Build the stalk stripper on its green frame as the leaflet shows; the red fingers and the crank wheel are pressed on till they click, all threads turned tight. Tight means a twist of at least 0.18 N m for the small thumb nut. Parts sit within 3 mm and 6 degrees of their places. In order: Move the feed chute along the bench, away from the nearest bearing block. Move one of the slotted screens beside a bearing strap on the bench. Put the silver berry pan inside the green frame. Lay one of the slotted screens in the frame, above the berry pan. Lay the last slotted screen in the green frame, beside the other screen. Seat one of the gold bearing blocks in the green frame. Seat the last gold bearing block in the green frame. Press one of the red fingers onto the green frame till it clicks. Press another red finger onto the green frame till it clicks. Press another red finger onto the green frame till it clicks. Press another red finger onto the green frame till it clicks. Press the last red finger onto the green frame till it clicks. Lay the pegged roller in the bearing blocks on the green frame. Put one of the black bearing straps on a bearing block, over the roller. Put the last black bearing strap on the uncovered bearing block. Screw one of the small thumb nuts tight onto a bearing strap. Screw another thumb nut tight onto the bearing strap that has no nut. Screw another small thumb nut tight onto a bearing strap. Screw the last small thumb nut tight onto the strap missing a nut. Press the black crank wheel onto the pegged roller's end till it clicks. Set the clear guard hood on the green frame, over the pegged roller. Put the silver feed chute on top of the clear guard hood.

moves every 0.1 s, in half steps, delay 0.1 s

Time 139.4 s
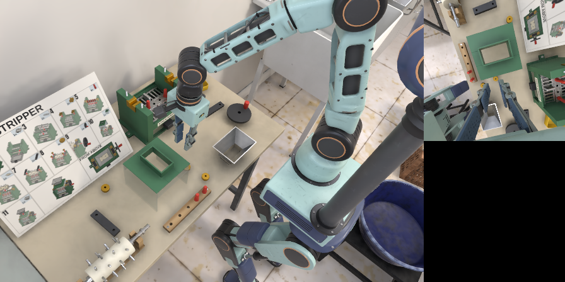C553 R513702398500600501424499565026e584580398

R548544420
R541560432
R530568451
R518566469
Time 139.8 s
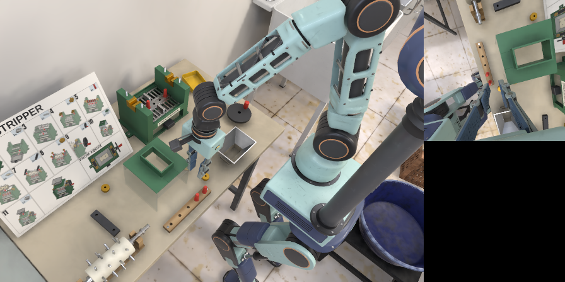C553 R524713380500600501424499565026e582580393

R509552484
R504536495
R502522499
R500516500
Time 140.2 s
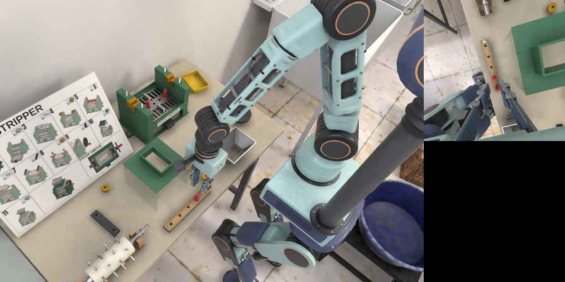C553 R526723377500600501424500565026e575582394

R500508500
R500504500
R500502500
hold
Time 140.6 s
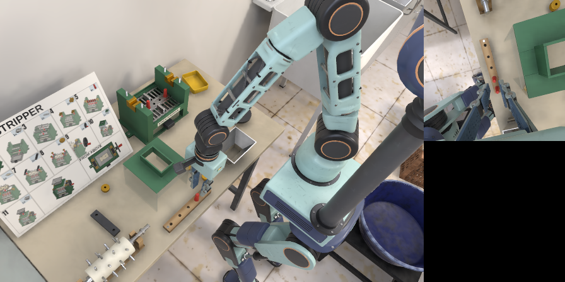C553 R526725377500600501424500565026e573583394

hold
R499520498
R499540498
R497550499
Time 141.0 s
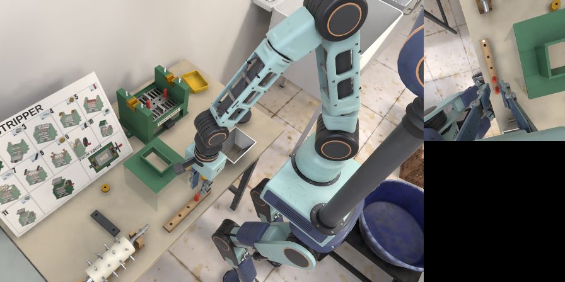C553 R526727376500600500424500565026e572584394

R499546498
R500536500
R500524500
R500516500
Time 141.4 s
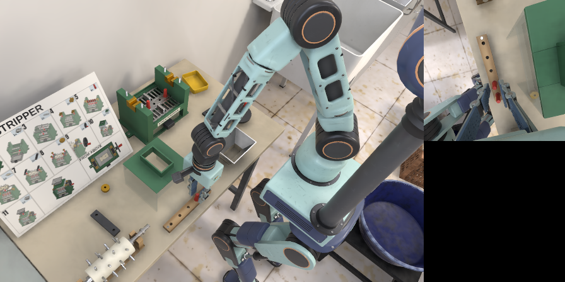C553 R526736376500600500424500565026e562589393

R500510500
R500506500
R500504500
R500502500
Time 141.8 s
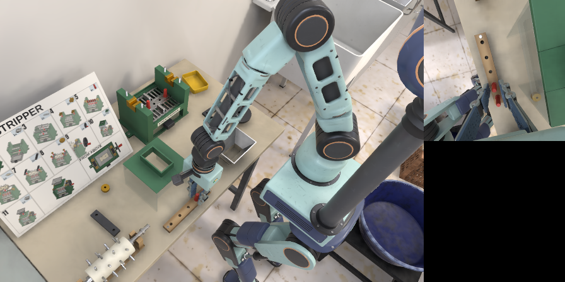C553 R526739376500600500424500565026e560590393

hold
R500500500500500500474
hold
hold
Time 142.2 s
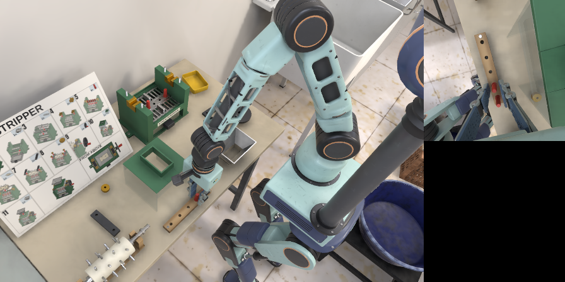C553 R526739376500600500424500565022e560590393

hold
hold
hold
hold
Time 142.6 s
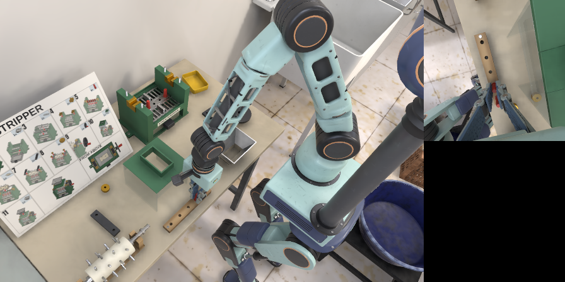C553 R526739376500600500424500565011e560590393

hold
R501474502
R499446503
R497422509
R491408516
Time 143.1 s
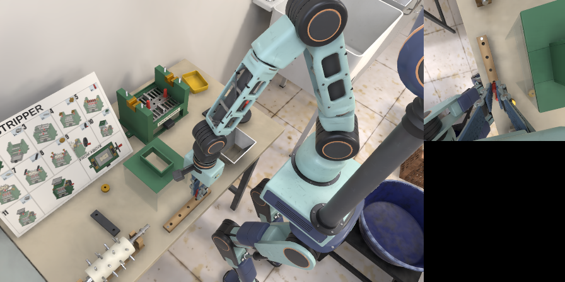C553 R526731377500600501424499565011e565587394

R489404524
R488406532
R481414547
R475426560
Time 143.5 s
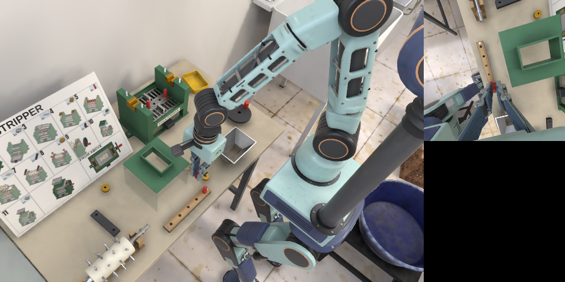C553 R522709384500600501424499565011e586579394

R469454576
R463480589
R459498597
R459504597
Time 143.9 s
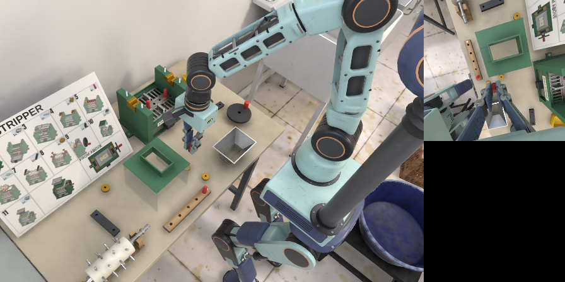C553 R516702400501600500424500565011e586579397

R460506594
R460506594
R461506596
R462506595
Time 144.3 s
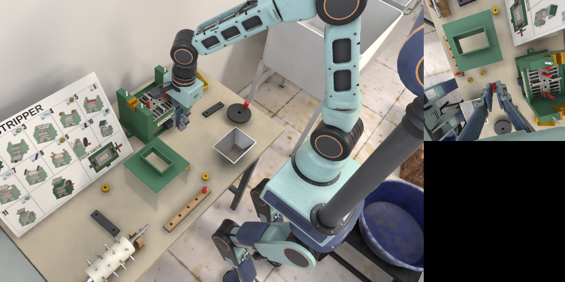C553 R507703421501600500424501565011e579583407

R461506596
R462506595
R461506596
R461508593
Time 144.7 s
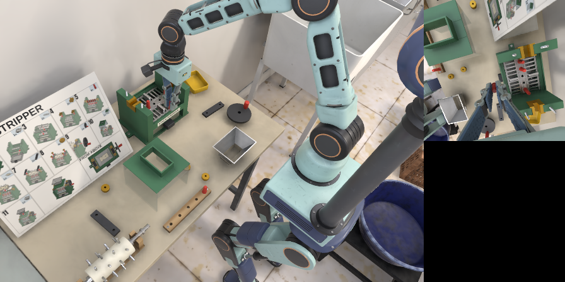C553 R499705442501600500424501565011e571589417

R461516593501500502500
R464524587
R472534569
R481542544
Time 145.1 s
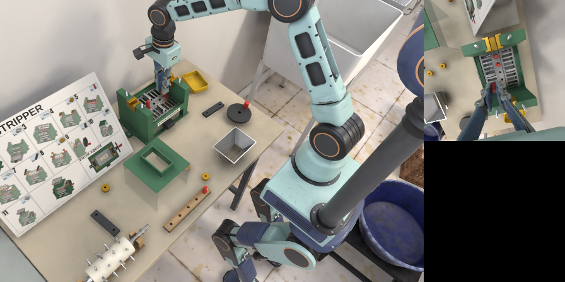C553 R491709461501600500424501565011e563600428

R490538521
R497528507
R500518500
R499512498
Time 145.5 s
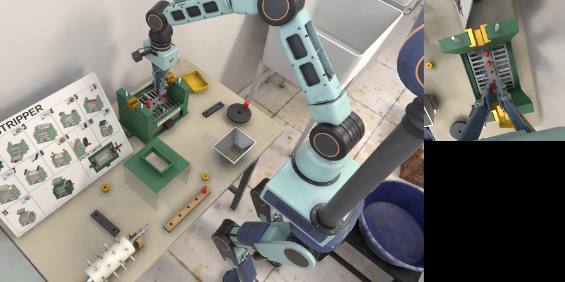C553 R489716466501600501424500565011e560605433

R499508498
R500504500
R500502500
hold
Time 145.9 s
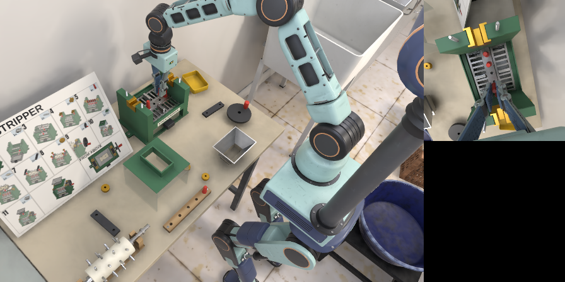C553 R489718466501600501424500565011e559606433

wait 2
R500504500
R499510498
R499512498
R500512500
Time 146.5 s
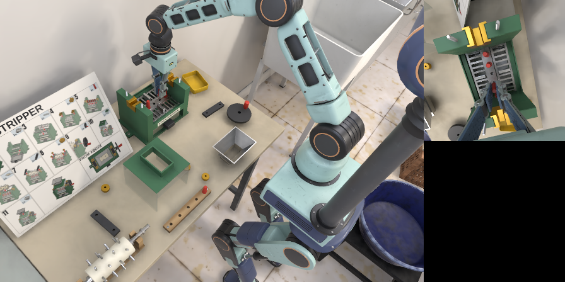C553 R489719465500600501424500565011e559607433

R500512500
R500512500
R500510500
R500510500
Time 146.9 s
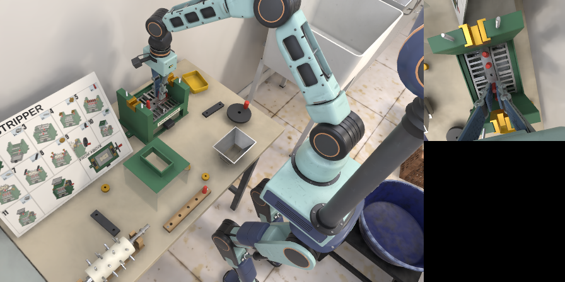C553 R489722465501600501424500565011e558608434

R500512500
R500512500
R500510500
R500510500
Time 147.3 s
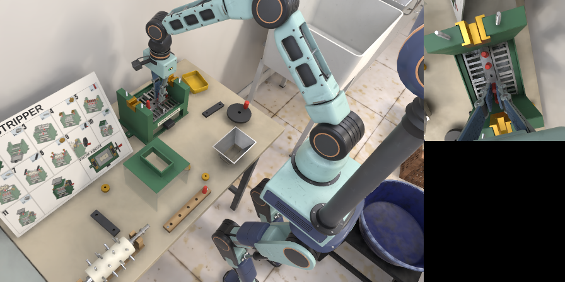C553 R489724465500600501424500565011e557609434

R500516500
R500520500
R500524500
R500528500
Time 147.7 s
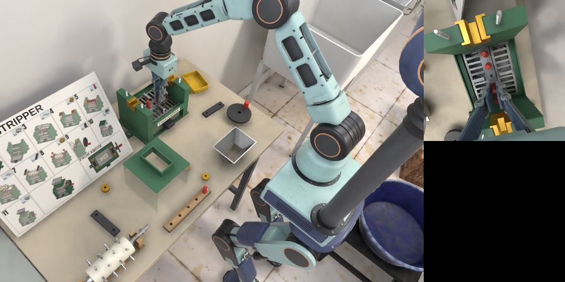C553 R489724465500600501424500565011e557609434

R500530500
R498502501
hold
hold
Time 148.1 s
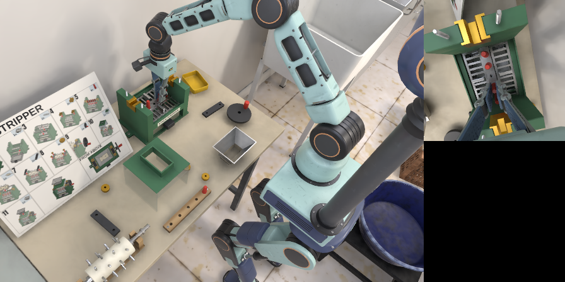C553 R489724465501600501424500565011e557609434

hold
hold
hold
R500500500500500500510
R500500500500500500509
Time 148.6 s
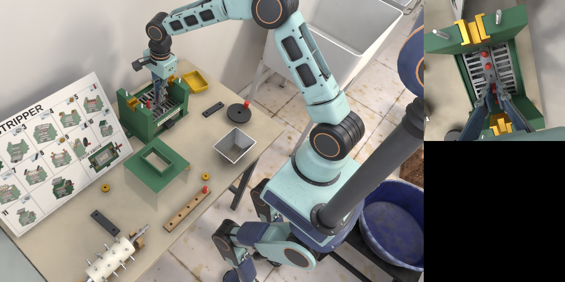C553 R489724465501600501424500565011e557609434

hold
hold
R500488500
R500462500
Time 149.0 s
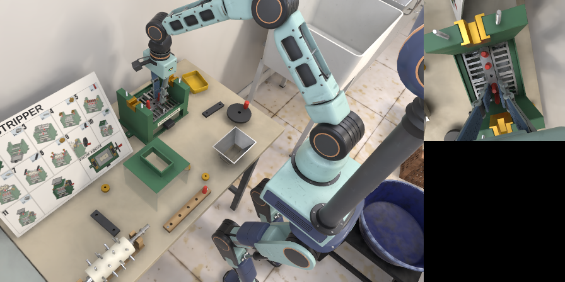C553 R489724465501600501424500565020e557609434

R502434496
R506412491
R514410474500500500506
R524420453
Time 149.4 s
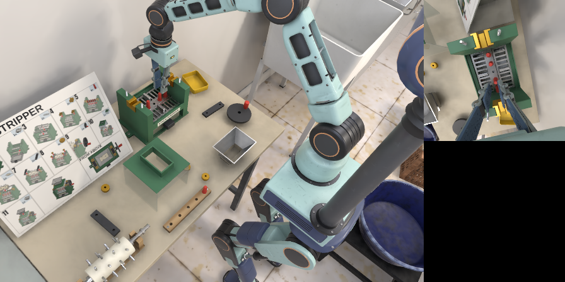C553 R490709464500600501424499565020e561603431

R535442431
R543466416
R547484408
R549492407
